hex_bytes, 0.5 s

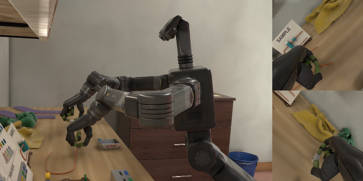R -275 333 1401, -5 100 -3, -92 -5 -39, 9, tips 18 30 107, 18 63 108, 7 45 65, -10 41 58, -22 41 52. L -195 364 1130, 0 100 -1, 100 0 5, 0, tips 17 -39 107, 19 -52 108, 7 -45 64, -10 -42 57, -22 -41 52. Camera 390, 1 12 99, 100 -5 0

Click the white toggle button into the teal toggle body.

84147D7D18067E984AFFF8008008008008008008008008008008008008008008007FE805800800800800FFB800800800800800800800800800800800800800800800
